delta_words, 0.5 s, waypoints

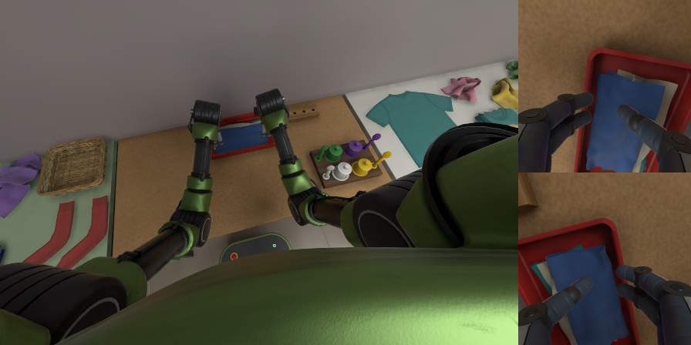R 25 678 516, 0 100 0, 10 0 -100, 26, tips 0 -22 146, 12 21 146, -12 21 147. L -179 679 470, 0 100 -1, -32 1 95, 27, tips 0 22 145, 12 -21 146, -12 -21 147. Base. Camera 795, 0 91 42, 100 0 0

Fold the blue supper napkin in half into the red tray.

R up 4 near 7 tipaway 0 open 5t500496500i500504500m500504500 L left 1 up 5 near 7 tipaway 0 open 6t500505500i500496500m500496500 B500500500
